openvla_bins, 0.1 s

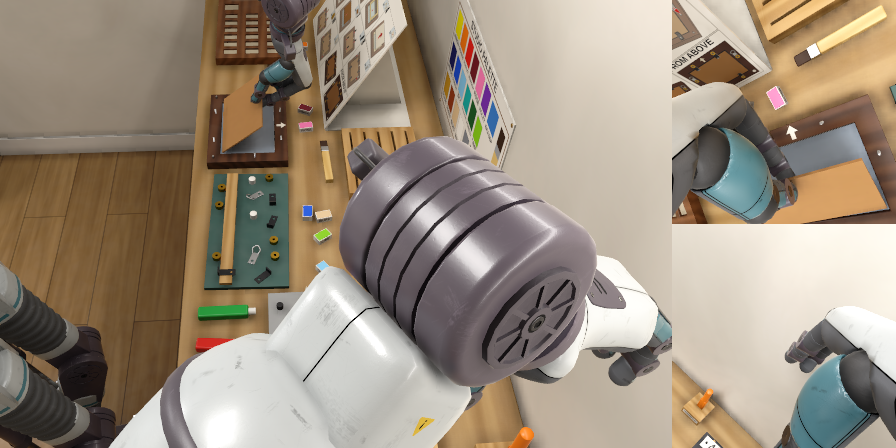R 147 114 497, -4 64 76, 94 -24 25, 119, tips 21 -14 152, 30 130 154, 6 130 155. L -153 -260 1377, -71 47 53, -66 -17 -73, 0, tips 21 -49 152, 25 -65 155, 9 -55 79. Base. Camera 988, 4 -64 -76

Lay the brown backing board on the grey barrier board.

128 128 128 128 128 128 255 128 128 128 128 128 128 128 128 128 128 128 128 127 128 128 0 128 128 128 128 128 128 128 128 128 128 128 128
